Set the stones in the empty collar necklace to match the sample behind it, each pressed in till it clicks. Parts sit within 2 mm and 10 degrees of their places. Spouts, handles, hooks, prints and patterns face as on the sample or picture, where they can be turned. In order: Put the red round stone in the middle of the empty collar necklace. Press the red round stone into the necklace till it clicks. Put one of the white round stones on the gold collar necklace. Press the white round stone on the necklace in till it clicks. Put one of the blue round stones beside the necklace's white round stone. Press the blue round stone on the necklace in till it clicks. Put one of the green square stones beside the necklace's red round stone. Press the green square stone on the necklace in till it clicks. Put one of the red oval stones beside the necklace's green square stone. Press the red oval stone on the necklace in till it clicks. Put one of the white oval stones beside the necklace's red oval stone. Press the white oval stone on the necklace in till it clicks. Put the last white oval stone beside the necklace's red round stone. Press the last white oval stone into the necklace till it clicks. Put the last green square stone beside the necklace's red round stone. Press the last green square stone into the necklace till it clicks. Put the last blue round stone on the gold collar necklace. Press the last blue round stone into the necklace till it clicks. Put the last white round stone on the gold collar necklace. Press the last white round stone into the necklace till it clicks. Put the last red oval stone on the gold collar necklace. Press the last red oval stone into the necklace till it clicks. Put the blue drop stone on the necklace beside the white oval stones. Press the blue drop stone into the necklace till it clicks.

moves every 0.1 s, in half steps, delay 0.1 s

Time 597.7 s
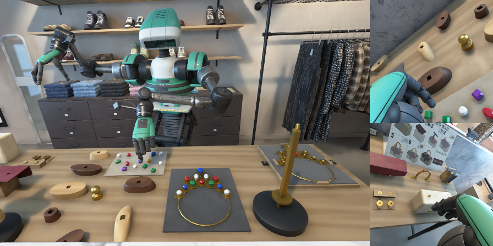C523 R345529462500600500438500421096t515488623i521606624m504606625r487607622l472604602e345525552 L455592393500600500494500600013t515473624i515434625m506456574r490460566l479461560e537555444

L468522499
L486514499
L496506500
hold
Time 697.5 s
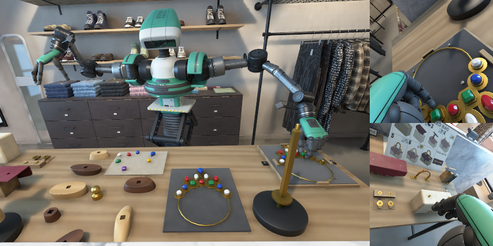C523 R345529462500600500438500421096t515488623i521606624m504606625r487607622l472604602e345525552 L614599402500600500501500600010t515471624i515434625m506459570r490459563l479460557e595519500

Li500501500m500499502r500500502l500500502
hold
Lr500500502
L500498500m500499502r500501501
L500490500
L500480502t500497500i500502500m500498502
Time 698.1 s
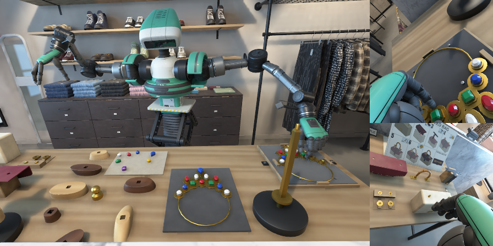C523 R345529462500600500438500421096t515488623i521606624m504606625r487607622l472604602e345525552 L614599402500600500501500600009t515471624i515435625m506458572r490460566l478461559e595519500

L500478502t500495500i500504500
L500482502t500495500m500499501
Lt500495500i500504500
Lt500496500i501504500
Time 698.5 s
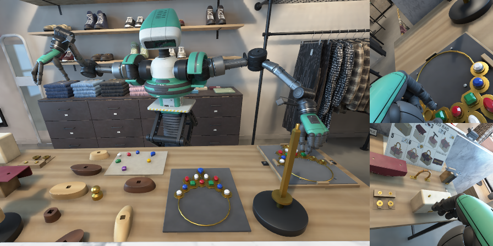C523 R345529462500600500438500421096t515488623i521606624m504606625r487607622l472604602e345525552 L614595402500600500501500600004t515466624i515438625m507456574r490460566l478461559e595517501

Lt500497500i501504500
L500502500t500499500i500501500
L500508500t500494498i500506498m500500499r500500499
L500514500t500499500i500502500m499500500r500500501
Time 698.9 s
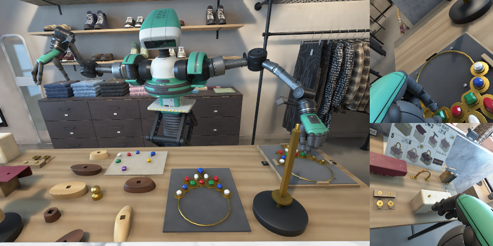C523 R345529462500600500438500421096t515488623i521606624m504606625r487607622l472604602e345525552 L614596402500600500501500600000t515463624i516442625m507456574r490460566l478461559e595517501

L500520502500498500500t500497499i500503499r500499500
L502522502t501495498i501504498m500500498r500499498l501500498
L504526504500498500500i501504499m500500497r500500497
L506532503502498500500t500496499r500500497l500500497
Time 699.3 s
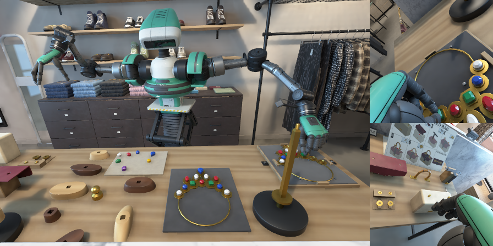C523 R345529462500600499438500421096t515488623i521606624m504606625r487607622l472604602e345525552 L614598402500600499500501600000t515460623i516444624m506456573r490459565l479460558e595518501

L506532501t500497500m500500497r500500497
L504532500m500500497l500499498
L502532502t500496499
L500534504
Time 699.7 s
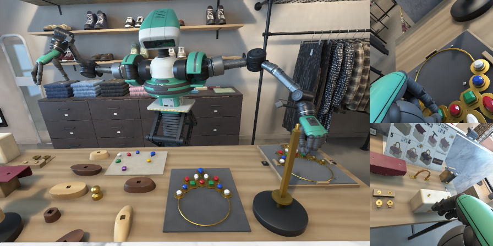C523 R344529462500600499438500421096t515488623i521606624m504606625r487607622l472604602e345525552 L615598402500600498498502600000t516460624i517445625m506456569r490459561l479460556e595518500

hold
L505532506r500499499
L504532504m500500499l500500499
hold
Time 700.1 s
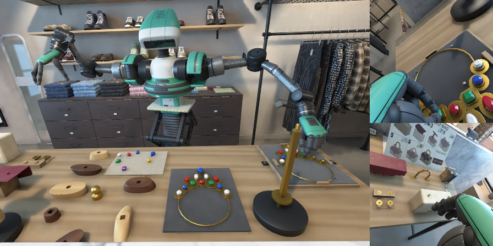C523 R345529462500600499438500421096t515488623i521606624m504606625r487607622l472604602e345525552 L614598402500600498498502600000t516459623i517444625m506456569r490459561l479459555e595518500

hold
L504524502
L504512502
L504490502
L502470504t500498500i500503499
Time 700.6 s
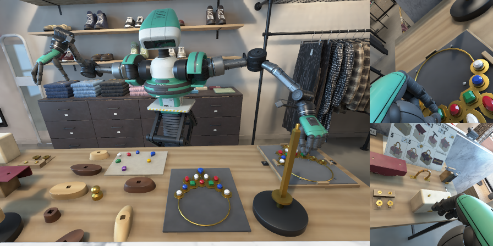C523 R345529462500600500438500421096t515488623i521606624m504606625r487607622l472604602e345525552 L615598402500600499499501600000t516459623i517444625m506456568r490458560l479460554e595518500

L496458502t499500500i500501500
L484460499t499506501i499495501m500500502r500500502l500500502
L463476495t500513501i499489501m500501504r500502503
L441492489t500513501m500500505r500501505l500500503
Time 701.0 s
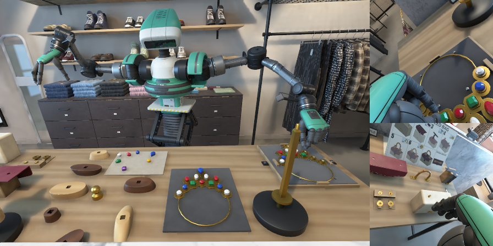C523 R346528462500600500438499421096t515488623i521606624m504606625r487607622l472604602e345525552 L613591402500600500499500600000t515461623i516443625m506456569r490459561l478460555e594515503

L416500485i499492500m500501503r500501503
L398500485m500500502l500500502
L384500486m500500502r500500501
L381500488l500501501
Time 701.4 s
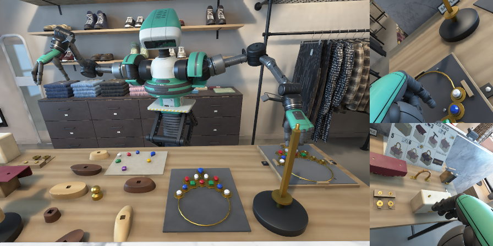C523 R346528462500600500438500421096t515488623i521606624m504606625r487607622l472604602e345525552 L595590399500600500499500600011t515472624i515434625m506457573r491460565l478460558e593511502

L381500488l501501501e496498480
L381500490e500512478
L383498492
L385498496
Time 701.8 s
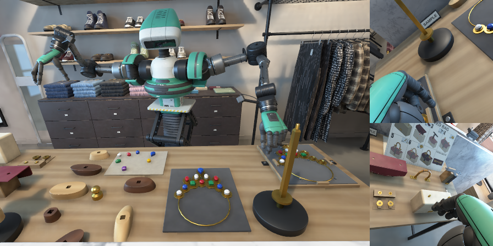C523 R345528462500600500438500421096t515488623i521606624m504606625r487607622l472604602e345525552 L571590397500600500499500600012t516472624i515433625m506457574r491460566l479461559e592509498

L385500498502500500500
L384500500
L386500502
L388500504
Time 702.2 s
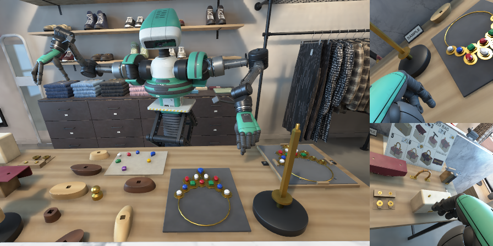C523 R345529462500600500438500421096t515488623i521606624m504606625r487607622l472604602e345525552 L547590397500600500499500600012t516472624i515433625m506457574r491460566l479461559e592517491

L388500506
L388500510
L389500512500502500500
L389498514
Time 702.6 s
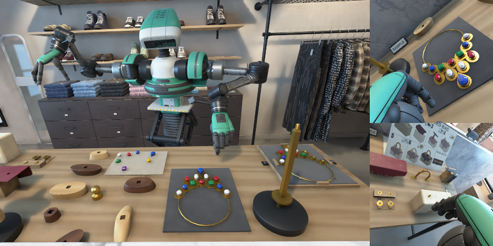C523 R345529462500600500438500421096t515488623i521606624m504606625r487607622l472604602e345525552 L525590398500600500499500600012t516472624i515433625m506457574r491460566l479461559e590531481

L389498516
L391500518e438572437
L391500520e430562438
L391500522
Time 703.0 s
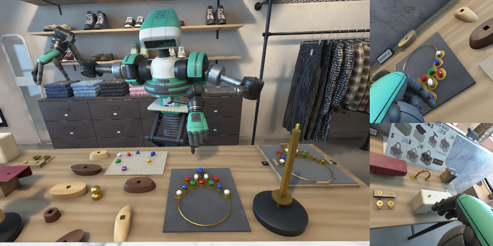C523 R345529462500600500438500421096t515488623i521606624m504606625r487607622l472604602e345525552 L502590401500600500499500600012t516472624i515433625m506457574r491460566l479461559e579548468

L394498525
L396500527
L396500529
L394500531
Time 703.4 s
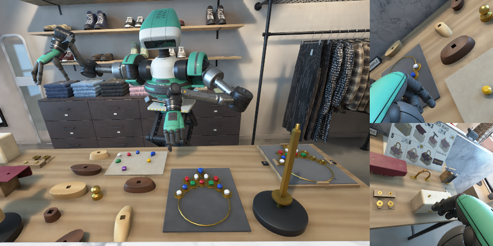C523 R345529462500600500438500421096t515488623i521606624m504606625r487607622l472604602e345525552 L481590406500600500499500600012t516472624i515433625m506457574r491460566l479461559e563559457

L397500533e404522464
L399500535e405514470
L403504537
L411510536
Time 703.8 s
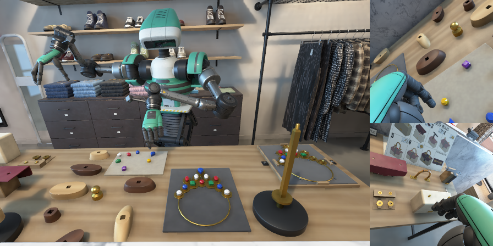C523 R345529462500600500438500421096t515488623i521606624m504606625r487607622l472604602e345525552 L460590413500600500499500600012t516472624i515433625m506457574r491460566l479461559e544564450

L430520530
L450524521
L471522513
L487516507
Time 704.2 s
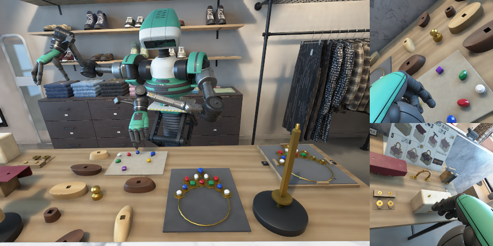C523 R345529462500600500438500421096t515488623i521606624m504606625r487607622l472604602e345525552 L446594418500600500499500600012t516472624i515433625m506457574r491460566l479461559e529567449

hold
L500502500
L500500500
L500500500500500498500
hold
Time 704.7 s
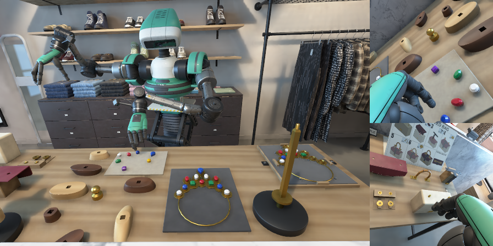C523 R345529462500600500438500421096t515488623i521606624m504606625r487607622l472604602e345525552 L445596419499600500499500600012t516472624i515433625m506457574r491460566l479461559e528568449

hold
L500508502
L500516504
L500524504
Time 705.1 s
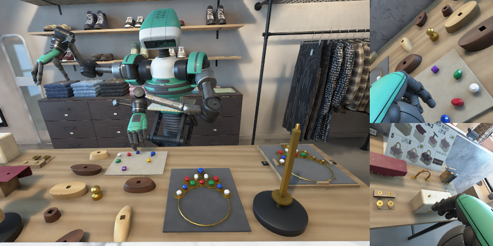C523 R345529462500600500438500421096t515488623i521606624m504606625r487607622l472604602e345525552 L445596419500600500499500600012t516472624i515433625m506457574r491460566l479461559e528568449

L500526504
L500522502
L500518500
L500512500
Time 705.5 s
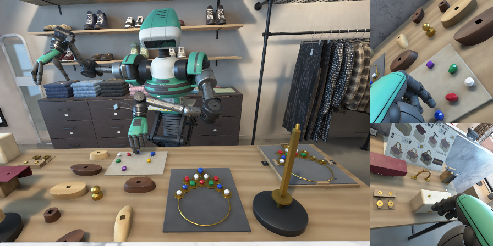C523 R345529462500600500438500421096t515488623i521606624m504606625r487607622l472604602e345525552 L445601420500600500499500600012t516472624i515433625m506457574r491460566l479461559e528570450

L500508500
hold
hold
Lt500497500i500502500
Lt500495500i500505500
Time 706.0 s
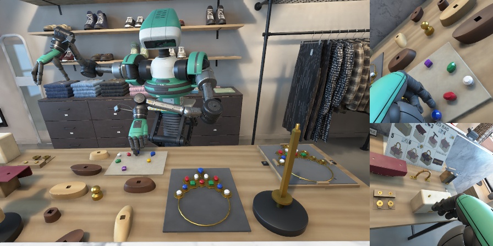C523 R345529462500600500438500421096t515488623i521606624m504606625r487607622l472604602e345525552 L445603420500600500499500600012t516472624i515434625m506457574r491460566l479461559e528571451

hold
Lt499496500i500505500
Lt499496500i500506500
Lt500496500i501507500
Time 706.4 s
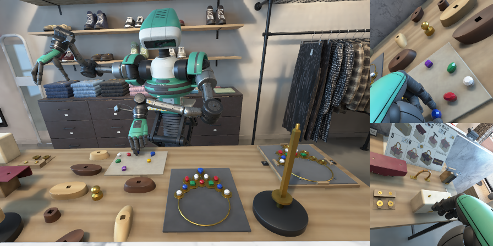C523 R345529462500600500438500421096t515488623i521606624m504606625r487607622l472604602e345525552 L445603419500600500499500600006t515467624i515436626m506457574r491460566l479461559e528571451

Lt500496500i501508499
L502504502t500498499i501506498
Lt501493498i502510497m500500497r499500498l500500498
Lr500500497
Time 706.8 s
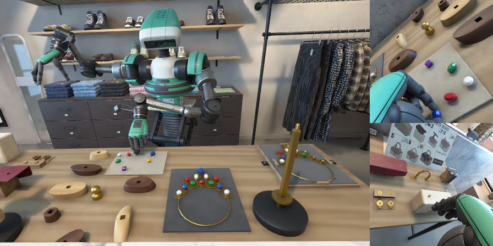C523 R345529462500600500438500421096t515488623i521606624m504606625r487607622l472604602e345525552 L445603419500600500499500600004t515467625i515439626m506456574r491460566l479461559e529571451

Lt501491497m500500497l500500497
Lm500500497r500500497
Li501509497m500500497r500500497l500500498
Lt501493498m500500497l500499498
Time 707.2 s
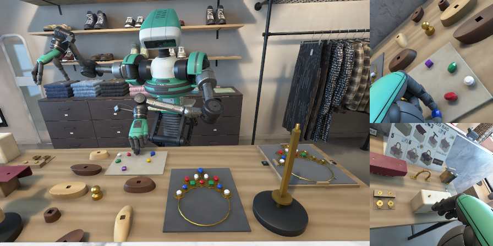C523 R345529462500600500438500421096t515488623i521606624m504606625r487607622l472604602e345525552 L445603419500600500499500600003t515465624i516439626m506456570r490460562l479460556e529571451

Lm500500497r500500497l500499498
L500502502
L500494502m500500497r500499498l500499498
L500482502e501488494
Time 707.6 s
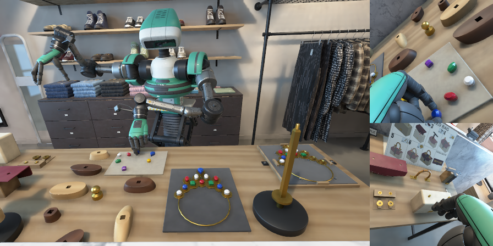C523 R345529462500600500438500421096t515488623i521606624m504606625r487607622l472604602e345525552 L445603419500600500499500600003t515466624i516439626m506456567r490460559l478459554e529571451

L502460500e499482488
L508446497m500499499r499499499e501480486
L521446492e513482489
L539456485500500500500
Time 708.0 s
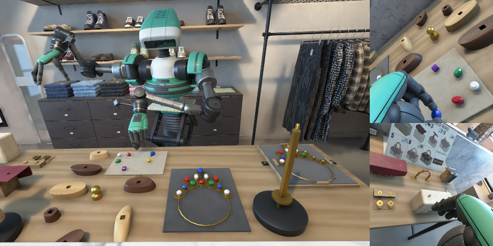C523 R345529462500600500438500421096t515488623i521606624m504606625r487607622l472604602e345525552 L446595419500600500499500600003t515466624i516440626m506456565r490459558l478459553e528568449

L560474475
L580492469
L593498466
L601500465
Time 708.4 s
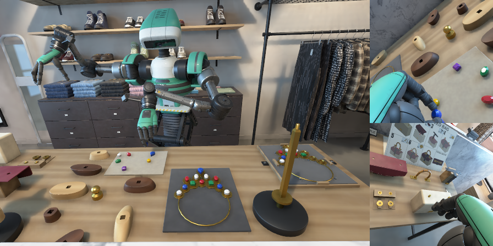C523 R345529462500600500438500421096t515488623i521606624m504606625r487607622l472604602e345525552 L459590414500600500499500600003t515466624i516440626m506455565r490459558l478459552e538565449

L603500465e599474527
L603500467500498500500e595468534
L604500469e592464540
L604500471e588460544
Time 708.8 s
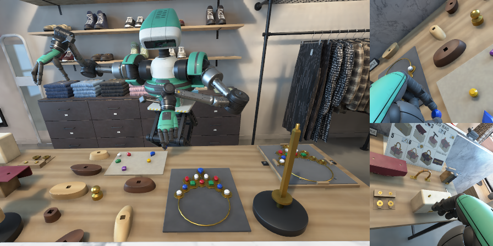C523 R345529462500600500438500421096t515488623i521606624m504606625r487607622l472604602e345525552 L480590407500600500498500600003t515466624i516440626m506455565r490459558l478459552e558561455

L604500475e585454549
L604500475
L606498477500498500500
L607500479
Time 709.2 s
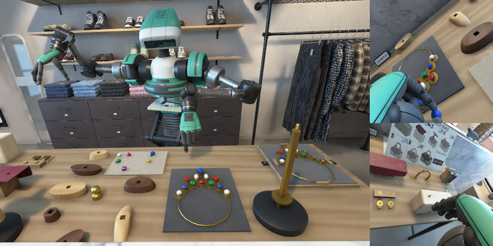C523 R345528462500600500438500421096t515488623i521606624m504606625r487607622l472604602e345525552 L501590402500600500498500600003t515466624i516440626m506455565r490459558l478459552e575552465

L607500481
L609500480t502492498r500499500
L611500482500498500500
L609500484
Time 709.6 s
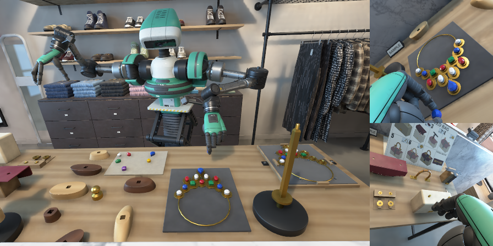C523 R345529462500600500438500421096t515488623i521606624m504606625r487607622l472604602e345525552 L523590398500600500498500600003t515466624i516440626m506455565r490458558l478459552e587537476

L609500488
L610498490
L612500490500498502500
L612500492e506454540
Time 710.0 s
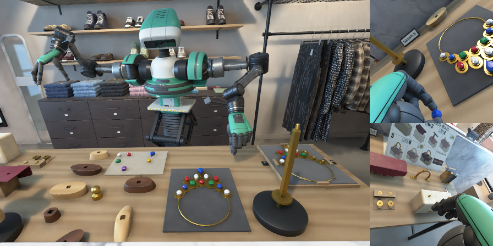C523 R345529462500600500438500421096t515488623i521606624m504606625r487607622l472604602e345525552 L546590395500600500497500600003t516466624i516440626m506455565r490458558l478459552e592521487

L614500494e503462534
L614498496
L614500498
L612502500
